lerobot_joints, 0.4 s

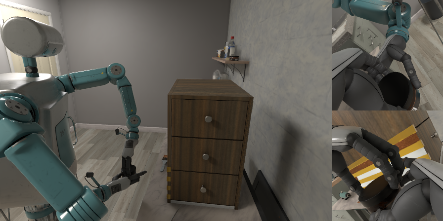R joints 49 29 -119 101 -67 -69 -162, 363 11 108, 32 92 -22, 95 -31 11, 83, tips 16 19 124, 27 140 102, 2 93 126. L joints 111 9 -145 101 6 16 72, 373 13 137, -1 -2 -100, 28 96 -2, 63, tips 16 -8 124, 21 -86 125, 4 -86 125. Torso joints 321. Camera 333 -783 667, 26 92 -30, 96 -27 0
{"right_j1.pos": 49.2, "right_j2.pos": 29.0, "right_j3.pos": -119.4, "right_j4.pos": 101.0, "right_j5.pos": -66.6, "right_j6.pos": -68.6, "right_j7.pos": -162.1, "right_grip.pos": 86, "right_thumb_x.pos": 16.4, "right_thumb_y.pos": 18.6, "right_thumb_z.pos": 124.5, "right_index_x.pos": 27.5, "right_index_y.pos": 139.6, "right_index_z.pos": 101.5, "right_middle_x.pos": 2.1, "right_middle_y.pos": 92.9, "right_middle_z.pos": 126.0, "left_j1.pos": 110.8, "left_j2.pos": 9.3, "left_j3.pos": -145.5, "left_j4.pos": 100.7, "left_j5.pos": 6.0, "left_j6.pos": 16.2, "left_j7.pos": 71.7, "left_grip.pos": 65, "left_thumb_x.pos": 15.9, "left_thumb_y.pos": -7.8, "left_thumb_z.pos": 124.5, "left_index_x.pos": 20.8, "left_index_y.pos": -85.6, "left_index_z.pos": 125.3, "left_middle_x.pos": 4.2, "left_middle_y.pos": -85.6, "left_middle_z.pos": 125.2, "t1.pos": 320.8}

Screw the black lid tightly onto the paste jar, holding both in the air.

{"right_j1.pos": 49.3, "right_j2.pos": 29.1, "right_j3.pos": -119.4, "right_j4.pos": 101.3, "right_j5.pos": -66.6, "right_j6.pos": -68.6, "right_j7.pos": -162.5, "right_grip.pos": 71, "right_thumb_x.pos": 15.9, "right_thumb_y.pos": 46.3, "right_thumb_z.pos": 117.1, "right_index_x.pos": 27.4, "right_index_y.pos": 139.8, "right_index_z.pos": 101.3, "right_middle_x.pos": 4.6, "right_middle_y.pos": 64.7, "right_middle_z.pos": 120.9, "left_j1.pos": 99.0, "left_j2.pos": 4.7, "left_j3.pos": -129.8, "left_j4.pos": 77.3, "left_j5.pos": -31.3, "left_j6.pos": 59.5, "left_j7.pos": 66.8, "left_grip.pos": 50, "left_thumb_x.pos": 18.0, "left_thumb_y.pos": -49.8, "left_thumb_z.pos": 114.5, "left_index_x.pos": 20.0, "left_index_y.pos": -56.8, "left_index_z.pos": 120.4, "left_middle_x.pos": 4.8, "left_middle_y.pos": -70.1, "left_middle_z.pos": 122.1, "t1.pos": 320.0}
